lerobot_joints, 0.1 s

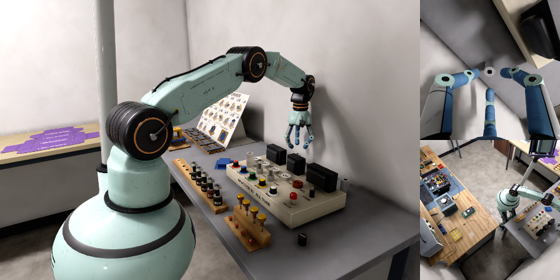R joints -15 59 47 -3 68 -96, 642 179 101, -1 -1 -100, -37 93 -1, 44, tips 0 -30 146, 26 15 146, -26 15 147. Torso joints 284. Base. Camera -104 -574 493, 39 86 -33, 90 -43 -5
{"j1.pos": -15.4, "j2.pos": 58.6, "j3.pos": 46.8, "j4.pos": -2.6, "j5.pos": 68.0, "j6.pos": -95.5, "grip.pos": 31, "thumb_x.pos": 0.0, "thumb_y.pos": -29.9, "thumb_z.pos": 146.4, "index_x.pos": 26.2, "index_y.pos": 14.8, "index_z.pos": 146.5, "middle_x.pos": -26.1, "middle_y.pos": 15.2, "middle_z.pos": 146.7, "t1.pos": 284.4, "forward.pos": 0.0, "left.pos": 0.0, "turn_left.pos": 0.0}

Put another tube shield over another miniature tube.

{"j1.pos": -15.3, "j2.pos": 60.7, "j3.pos": 46.0, "j4.pos": -2.7, "j5.pos": 66.3, "j6.pos": -95.5, "grip.pos": 31, "thumb_x.pos": 0.0, "thumb_y.pos": -29.4, "thumb_z.pos": 146.6, "index_x.pos": 26.2, "index_y.pos": 15.0, "index_z.pos": 147.2, "middle_x.pos": -25.9, "middle_y.pos": 14.6, "middle_z.pos": 147.0, "t1.pos": 284.5, "forward.pos": -0.1, "left.pos": 0.1, "turn_left.pos": 0.0}
